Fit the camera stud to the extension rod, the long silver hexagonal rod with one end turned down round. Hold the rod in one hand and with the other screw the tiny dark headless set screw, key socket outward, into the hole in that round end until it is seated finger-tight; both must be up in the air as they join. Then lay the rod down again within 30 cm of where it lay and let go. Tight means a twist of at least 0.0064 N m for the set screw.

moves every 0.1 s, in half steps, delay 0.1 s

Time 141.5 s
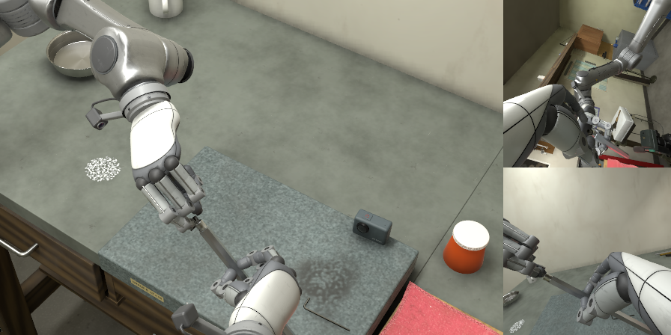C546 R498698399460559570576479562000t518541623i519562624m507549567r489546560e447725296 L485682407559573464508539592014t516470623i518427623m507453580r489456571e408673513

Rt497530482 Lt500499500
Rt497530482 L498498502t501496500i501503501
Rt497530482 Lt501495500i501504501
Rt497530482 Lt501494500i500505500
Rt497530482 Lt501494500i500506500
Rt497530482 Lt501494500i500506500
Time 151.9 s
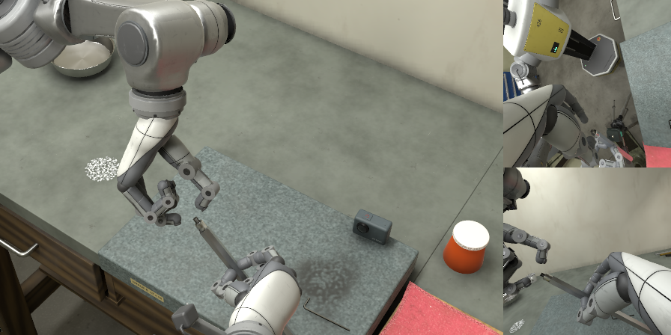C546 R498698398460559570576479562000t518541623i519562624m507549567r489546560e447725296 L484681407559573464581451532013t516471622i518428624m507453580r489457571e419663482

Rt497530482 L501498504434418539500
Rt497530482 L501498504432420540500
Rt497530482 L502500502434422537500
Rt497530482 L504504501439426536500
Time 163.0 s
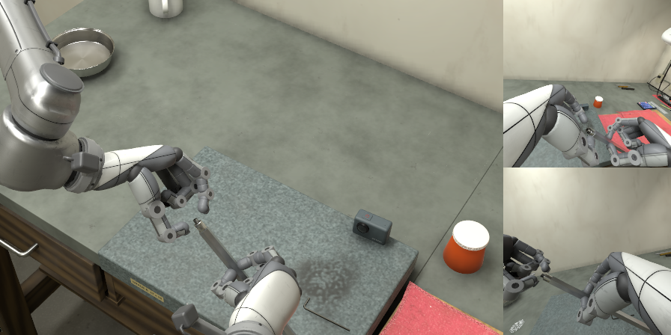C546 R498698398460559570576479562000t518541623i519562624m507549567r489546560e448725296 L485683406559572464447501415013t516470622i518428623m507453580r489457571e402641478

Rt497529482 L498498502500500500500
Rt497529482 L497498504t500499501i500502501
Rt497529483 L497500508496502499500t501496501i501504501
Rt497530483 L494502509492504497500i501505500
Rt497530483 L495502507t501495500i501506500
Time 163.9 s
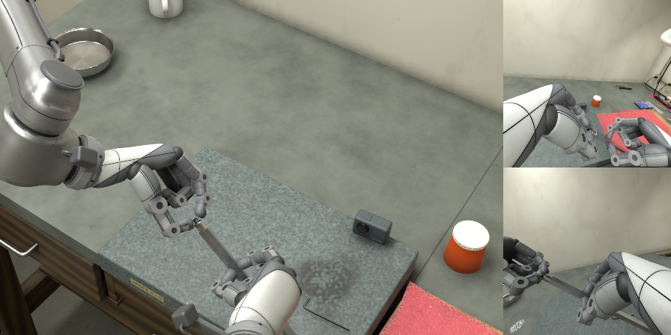C546 R498698398460559570576479562000t518541623i519562624m507549567r489546560e447725296 L485683407559570461446499416000t518461622i519438624m507453580r489457571e402642481

Rt497529483 L497498504t501495500i501506500
Rt497529483 Lt500499500i500501499
Rt497529483 Lt500497498i500504497m500500499r500500499
Rt497529483 Lt501494497i501507496m500500496r500500497
Rt497529483 L498498502500502498500t501492497i502508496
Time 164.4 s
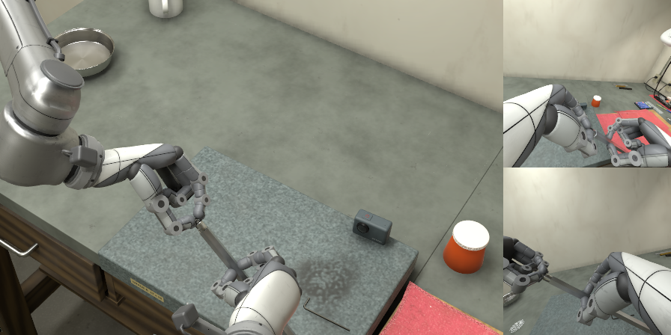C546 R498698398460559570576479562000t518541623i519562624m507549567r489546560e448725296 L485683407559570461446499416000t518459622i519441624m507453580r489457571e402642481

Rt497529483 L498498502503504496500t501492498m500500497r500500497
Rt497529483 L497498504507510495500t500493498i501508496m500500497r500500497
Rt497529483 L498498502514518490500t500493498m500500497r500500497
Rt497529483 L498500502521526486500t500494498i500506497m500500497r500500497
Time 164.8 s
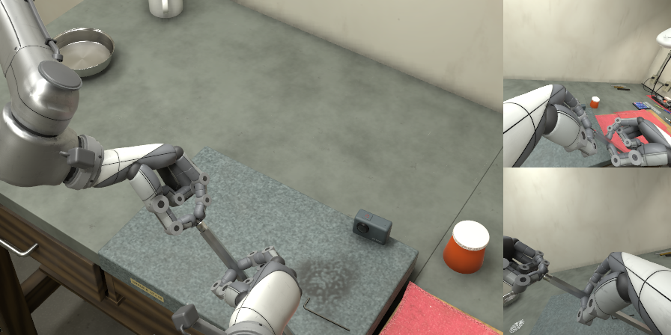C546 R498698398460559570576479562000t518541623i519562624m507549567r489546560e447725296 L485683407559570461442504419000t518458622i520443623m507453575r489457566e401642483

Rt497529483 L498500502528532481500i501505498m500500497r500499497
Rt497529483 L498500502530536479500
Rt497529483 L498500502533538477500t500493498m500500497r500499498
Rt497529483 L498500502533540477500e488504532
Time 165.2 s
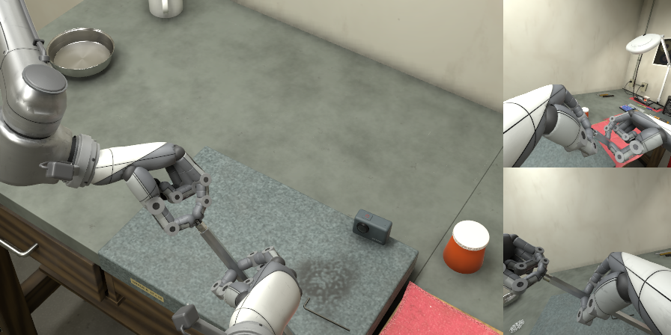C546 R498698398460559570576479562000t518541623i519562624m507549567r489546560e447725296 L485683407559570461427527437000t518458622i520443623m507453571r489456563e399642488

Rt497530483 L497500504533540477500t500494498m500499498r500499499
Rt497530483 L498500502533540477500
Rt497529482 L498502502533540477500
Rt497530482 L500500502533538477500t500494497r500499499
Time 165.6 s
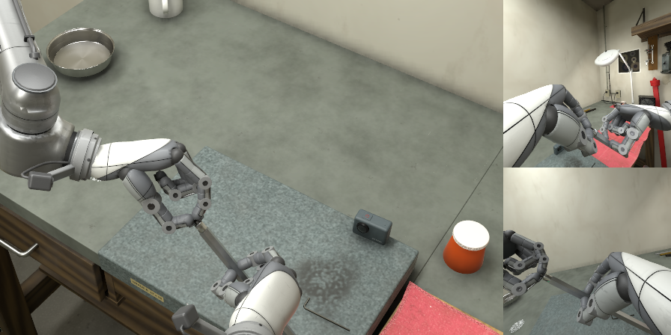C546 R498698398460559570576479562000t518541623i519562624m507549567r489546560e447725296 L485683407559570461420551469000t518458622i520443623m507452569r489455562e396643496

Rt497530483 L500500502533538477500
Rt497530483 L498500502533540477500
Rt497530483 L498502502533540477500e489510526
Rt497530483 L498500502533540477500
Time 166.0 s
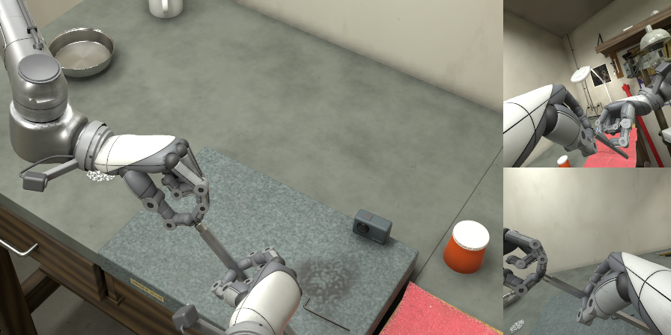C546 R498698398460559570576479562000t518541623i519562624m507549567r489546560e447725296 L485683407560570461426567506000t518458622i520443623m507452569r489454561e393645502

Rt497530483 L500500502533540477500
Rt497530482 L500500502532538479500
Rt497530482 L500500502528534481500
Rt497530483 L500500500523530484500
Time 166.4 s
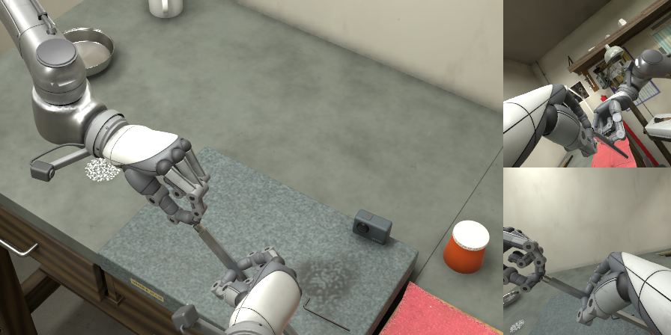C546 R498698398460559570576479562000t518540623i519562624m507549567r489546560e447725296 L486683407560570461443571540000t518458622i520443623m507452569r489454561e389644504

Rt497530483 L498500502516522489500
Rt497530483 L498500502511512494500
Rt497530483 L498500500505506497500t500493498
Rt497530483 Lt501493497i501506497m500500499
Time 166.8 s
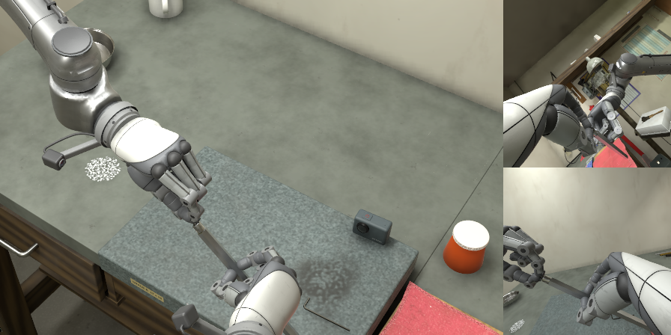C546 R498698398460559570576479562000t518540623i519562624m507549567r489546560e447725296 L486683407560570461454570555000t518457622i520443623m507452569r489454561e388642503

Rt497530483
Rt497530483
Rt497530483 Lt500495498i500504498
Rt497530483 Lt500498500i500501500
Rt497530483 Lt500501500i500499500
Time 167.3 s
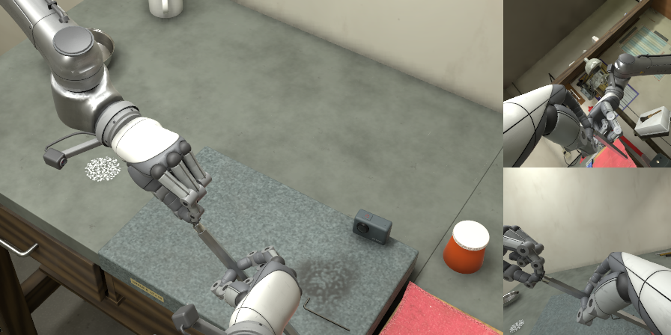C546 R498698398460559570576479562000t518540623i519562624m507549567r489546560e447725296 L485683407559570460455570556000t518458622i520442623m507452568r489454561e388642503

Rt497530483
Rt497530483 Lt500502500i500499500
Rt497530483 Li500498500
Rt497530483 Lt500504500i500496500
Rt497530483 Lt499508500i499491500m500501504r500501503
Rt497530483 Lt498510500i498487500m500501506r500501506
Rt497530483 Lt498511500i498487500m500500506r500501506
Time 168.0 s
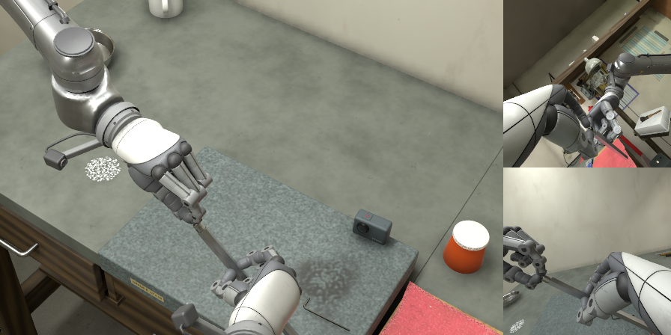C546 R498698399460559570576479562000t518540623i519562624m507549567r489546560e448725296 L486683407559570460455570555004t517464622i519435623m507452570r489455563e388643503

Rt497530483 Lt499509500m499500507r500501506
Rt497530483 Lt499505500m499500506r500501504
Rt497530483 Lr500501503
Rt497530483 Lm500500502
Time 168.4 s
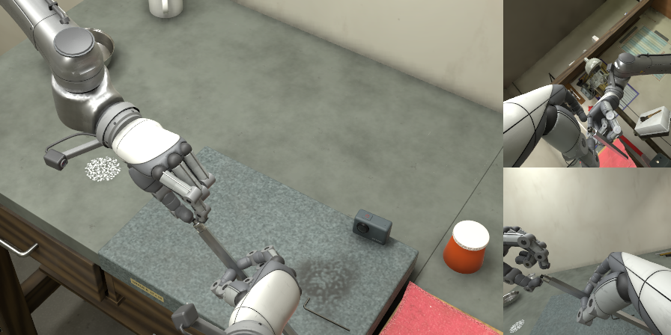C546 R498698398460559570576479562000t518540623i519562624m507549567r489546560e447725296 L486683407559570460455570555019t516474622i517424623m506453579r489456570e388643503

Rt497530483
Rt497530483
Rt497530483
Rt497530483
Rt497530483
Rt497530483
Rt497530483
Rt497530483
Rt497530483
Rt497530483 L496498501500498500500t500498500i500501500
Rt497530483 L494498497504496499500t500495500i500504500
Rt497530483 L495496495506494499500
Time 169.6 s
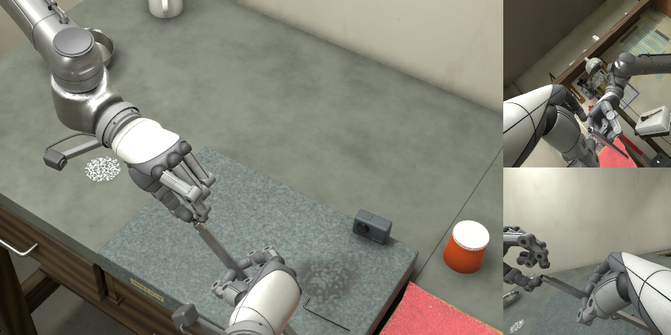C546 R498698399460559570576479562000t518540623i519562624m507549567r489546560e447725296 L486683407560570462454569555017t516472622i517425623m506453580r489456571e388642502

Rt497530483 L494496497t501496500i501504500
Rt497530483 L496498499502498500500t501496500i501504500
Rt497530483 Lt501496500i501504500
Rt497530483 Lt501496500i500504500
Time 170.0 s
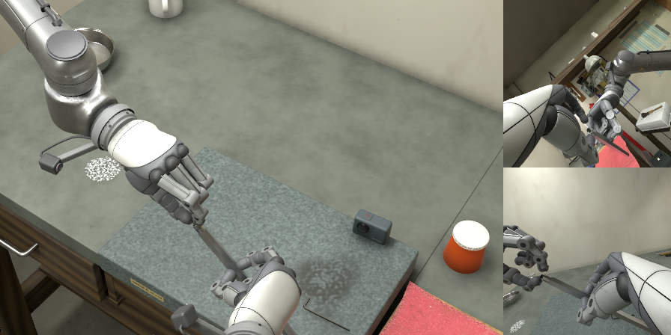C546 R498698398460559570576479562000t518540623i519562624m507549567r489546560e447725296 L485683406561571465453568556009t517467622i519430623m507453580r489456571e387640500

Rt497530483 Lt501496500i500504500
Rt497530483 L496496501t501496500i500504500
Rt497530483 Lt500496500i500504500
Rt497530483 Lt500496500i500504500
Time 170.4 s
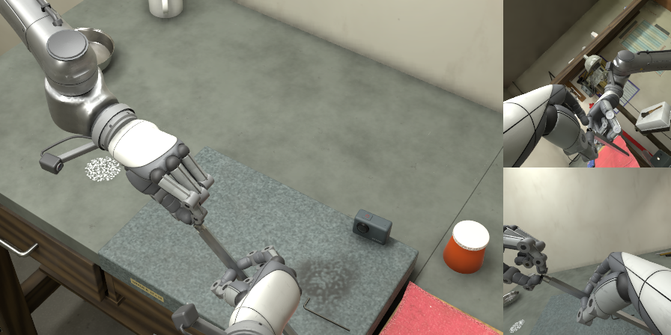C546 R498698398460559570576479562000t518540623i519562624m507549567r489546560e447725296 L485683406561571464453568556002t518462622i519434623m507453580r489456571e387639500

Rt497530483 Lt500496500i500505500
Rt497530483 Lt501496500i501505500
Rt497530483 Lt501496500i501505500
Rt497530483 Lt501496500i501505500
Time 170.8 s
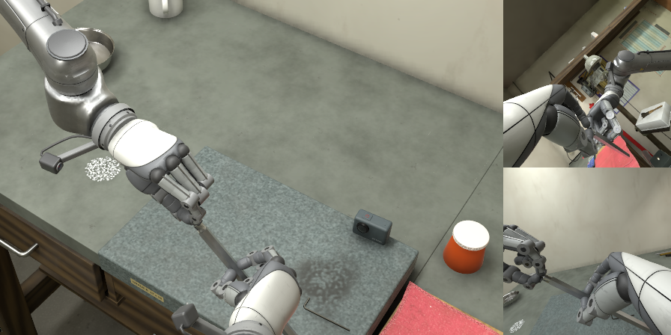C546 R498698398460559570576479562000t518540623i519562624m507549567r489546560e447725296 L485683407561571464453568556000t518458622i519439624m507453580r489456571e387639500

Rt497530483 Lt500499500i500502499
Rt497530483 Lt500497498i500504497m500500499r500500499
Rt497530483 L498500502505504497500t500496498i500505497m500500496r500500497
Rt497530483 L498500502507508495500t501495498i501505498
Rt497530483 L498498502514516492500t500496499m500500497r500500497
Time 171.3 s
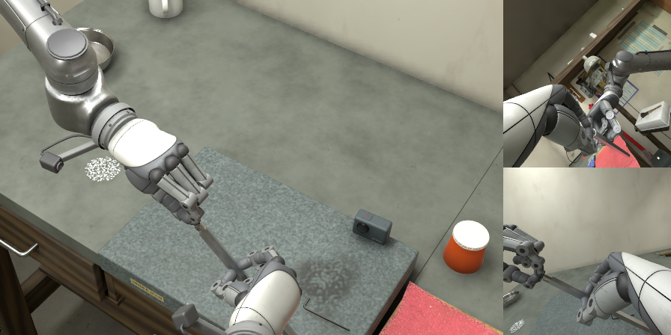C546 R498698398460559570576479562000t518540623i519562624m507549567r489546560e447725296 L485683407561571465456567559000t518457622i519441623m507453577r489456568e387639499

Rt497530483 L498498502520522489500m500500497r500500497
Rt497530483 L498500500525530484500t500495499i500503499m500500497r500499497
Rt497530483 L498500500528532483500t500495498
Rt496530483 L498500502527530485500t500494498i500504498m500500498r500499498
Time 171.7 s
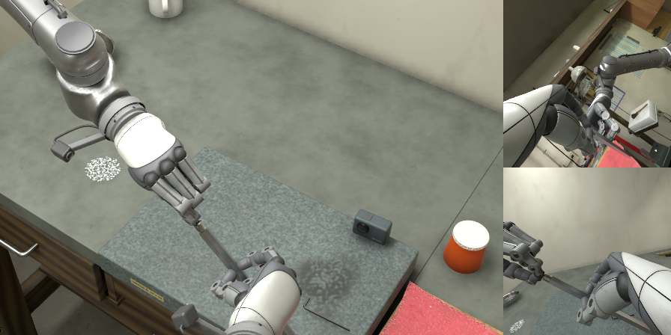C546 R498698398460559570576479562000t518540623i519562624m507549567r489546560e447725296 L485683406561571465475559577000t518457622i519441623m507453573r489456565e385636496

Rt496530483 L498500502523526488500e505488470
Rt496530483 L498498502516518493500t500493497i501506497m500500497r500499498
Rt496530483 L498498500509512496500
Rt496530483 Lt500492497i501507497m500499497r500499498
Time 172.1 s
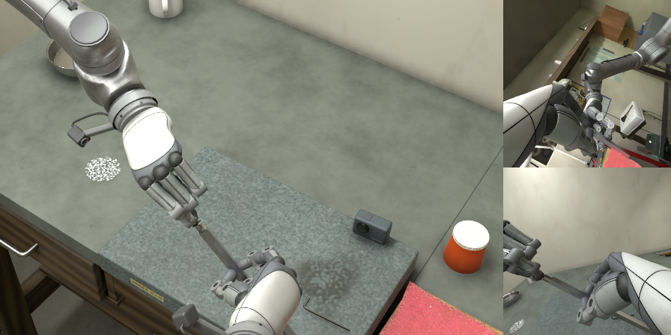C546 R498698398460559570576479562000t518540623i519562624m507549567r489546560e447725296 L485683406561571465490550586000t519457622i519441623m507453570r489454563e385634491

Rt496530483
Rt496530483
Rt496530483 Lt500493497m500500499r500499499
Rt496530483 Lt500495498i501505498r500500499
Rt496530483 Lt500498499i500501499r500501500
Rt496530483 Lt500501500i500499500m500500501r500501501
Rt496530483 Lr500500501
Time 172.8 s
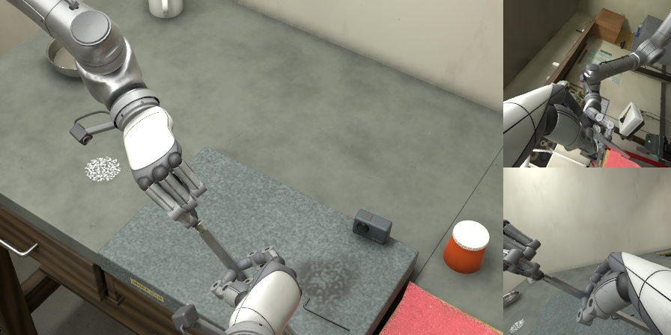C546 R498698398460559570576479562000t518540623i519562624m507549567r489546560e447725296 L485683406560571465491550586000t519457622i519441623m507452568r489454561e385634491

Rt496530483 Lt500502500i500499500
Rt496530483 Li500498500
Rt496530483 Lt499504500i499496500
Rt496530483 Lt499509500i499492500m500501504r500501503
Rt496530483 Lt498510500i498491500m500500506r500501505
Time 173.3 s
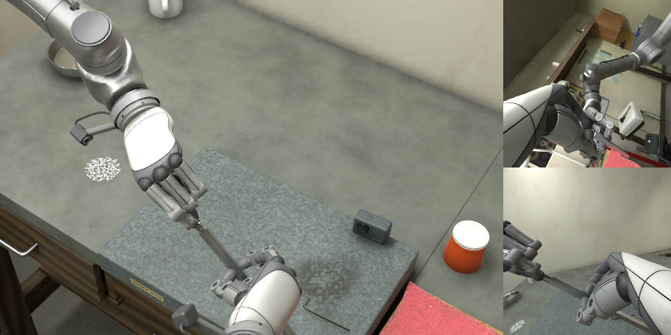C546 R498698398460559570576479562000t518540623i519562624m507549567r489546560e448725296 L485683406560571465491550586002t518462622i519435623m507452570r489454563e386634491

Rt496530483 Lt498511500i499490500m500500507r500501506
Rt496530483 Lt499509500i499492500m500500506r500501505
Rt496530483 Lm500501505r500501504
Rt496530483 Lr500501503
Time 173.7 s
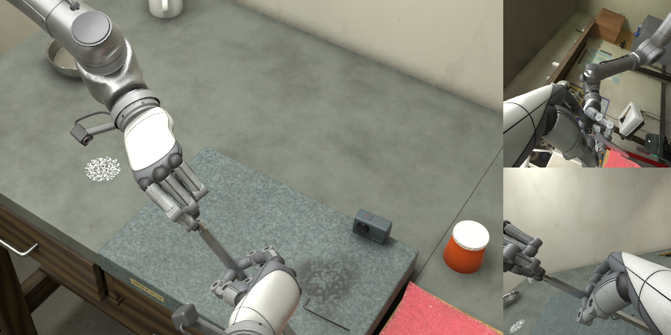C546 R498698398460559570576479562000t518540623i519562624m507549567r489546560e447725296 L485683406560571465491550586019t516474622i517425623m507453578r489456570e386634491

Rt496530483
Rt496530483
Rt496530483
Rt496530483
Rt496530483
Rt496530483
Rt496530483
Rt496530483
Rt496530483
Rt496530483
Rt496530483
Rt496530483
Rt496530483 L495496503
Rt496530483 L484484509
Rt496530483 L472470517
Rt496530482 L457460535
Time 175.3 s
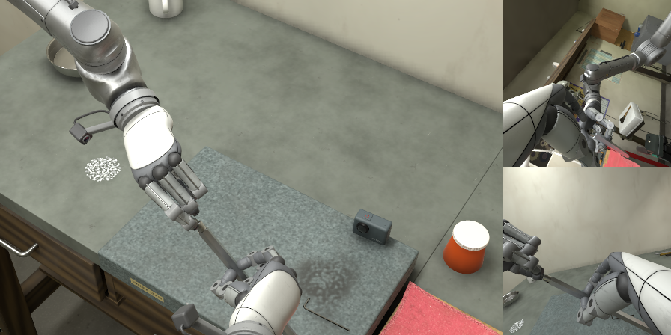C546 R498698398460559570576479562000t518540623i519562624m507549567r489546560e447725296 L484681407560571465491550586020t516475622i517424623m507453580r489457571e382632492

R493498505498498498500t496530482 L448456552
R489506518493496495500t496530483 L444462575e430488536
R481518535486494489500t496530483 L443474591e429496546
R472532554477490482500t496530483 L446482594e434504549
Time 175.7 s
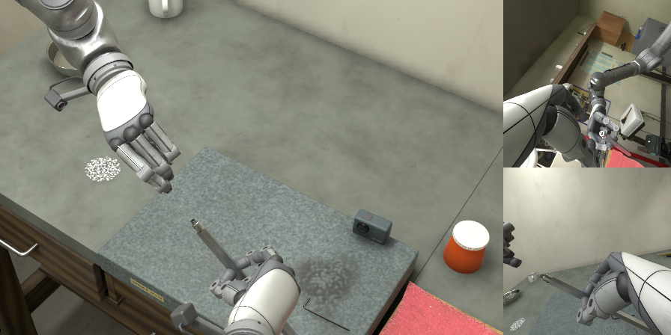C546 R497699400460562567574479564000t518540623i519562624m507549567r489546560e449725298 L474673419561571465491550586020t516475622i517424623m507453580r489457571e367630500

R463542567470486476500t496530483 L454484587e441508544
R457552578467482472500t496530483 L458486576e449510535
R454564585463480469500t496530483 L464490565e456510531
R452578587461482469500t496530483 L468492553e465508524
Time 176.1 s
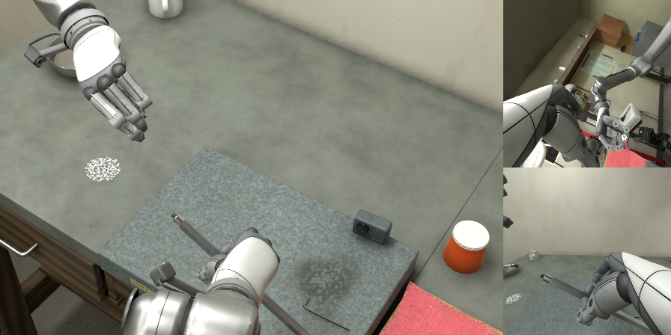C546 R490710414466581548563482576000t518540623i519562624m507549567r489546560e453721308 L465670436561571464491551586020t516475622i517424623m507453580r489457571e355632509

R452588587461482469500t496530483 L474492544
R452594585463482469500t496530483 L480492533
R453594581465482471500t496530483 L486494522
R459584568470484474500t496530483 L492496511
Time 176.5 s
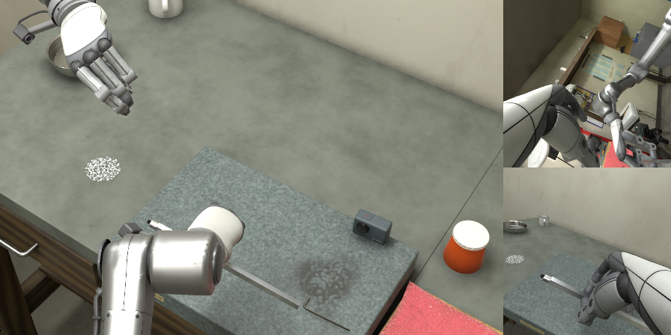C546 R481730431481596519549492587000t518540623i519562624m507549567r489546560e458720323 L460669445561571464491551586020t516475622i517424623m507453580r489457571e349633513

R468574553475488479500t496530483
R480568531484494487500t496530483
R487564514493498493500t496530483
R494554501t496530483
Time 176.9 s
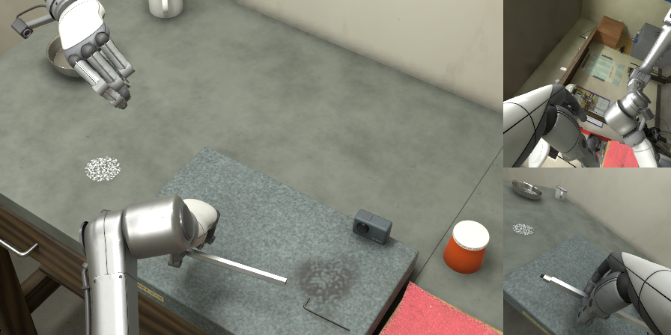C546 R476746440493600502542501591000t518540623i519562624m507549567r489546560e459724332 L459669446560571464491550586020t516475622i517424623m507453580r489457571e349634513

R496542497t496530483
R498530498t496530483
R498518500t496530483
Rt496530483
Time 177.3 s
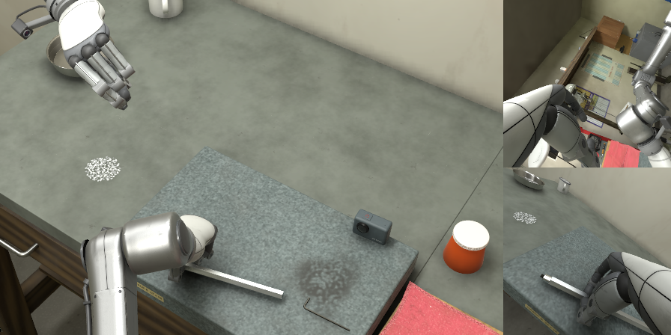C546 R476755440494600502542500591000t518540623i519562624m507549567r489546560e458729331 L460669446560571465491550586020t516475622i517424623m507453580r489457571e349633513

R498500498t496530483
Rt496530483
Rt496530483
Rt496530483i505474482
Rt496530483
Rt496530483 L499498496
R498500498500498500500t496529483
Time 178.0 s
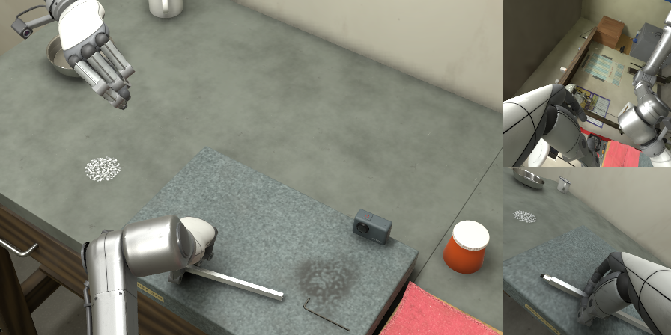C546 R476755441494600503542500591000t518541622i519562624m507549567r489546560e458729331 L460669446560571465491550586020t516475622i517424623m507453580r489457571e349633513

Rt496529483 L499496496
Rt496529483
Rt496530483
Rt498528484i504475483
Rt497514494i502487494
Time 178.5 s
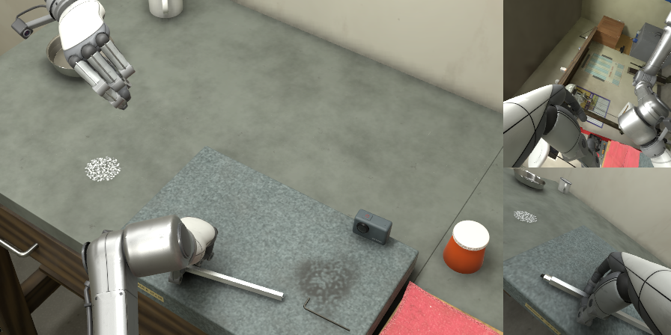C546 R476756441493600503541500591000t518541622i519562624m507549567r489546560e458729331 L460669446560571465491550586020t516475622i517424623m507453580r489457571e349633512

Rt500499500i500499500
Ri500501500
Rt500499500
Rt500499500i500502500
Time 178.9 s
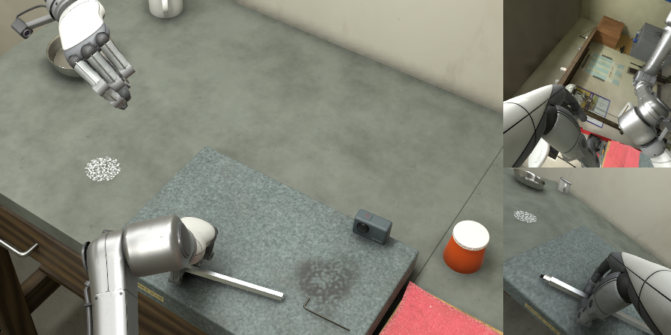C546 R476755441493600502541500591001t518539623i520563624m507549567r489546560e458729331 L460669446560571465491550586020t516475622i517424623m507453580r489457571e349633512

Rt500498500
Rt499494500i499506500m500500501r500500501
Rt499491500i498509500m500499506r500498505
R498498498t499492500i498509500r500497507
Ri499504500m500500506r500498507
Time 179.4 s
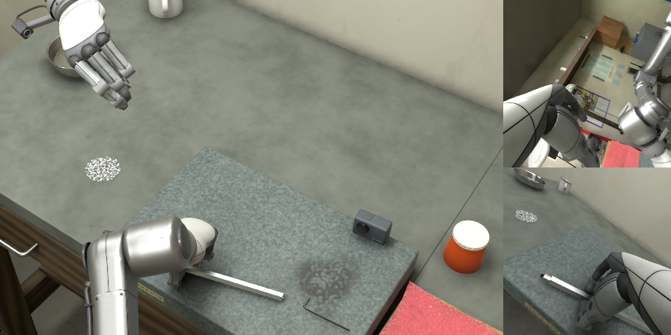C546 R476756440493600502541501591011t517532622i518571624m507548571r489545564e458729331 L460669446560571465491550586020t516475622i517424623m507453580r489457571e349633512

Rm500500506r500499505
Rm499500506r500500504
hold
Rm500500502
